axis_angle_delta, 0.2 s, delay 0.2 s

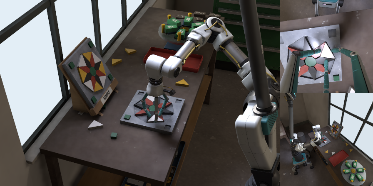R 556 23 843, 0 0 -100, 42 91 0, 43, tips 0 -27 199, 24 14 200, -24 14 200. Base. Camera -59 1149 1974, 42 -67 -61, -85 -52 -1

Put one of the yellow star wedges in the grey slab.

position: 0.2 -2.6 2.5; rotation: 0.01 0.09 -1.00 1.0; gripper: 5.0; thumb: 0.0 -0.4 0.1; index: 0.2 0.1 0.0; middle: -0.2 0.1 0.0
base: 0.0 0.0 0.0
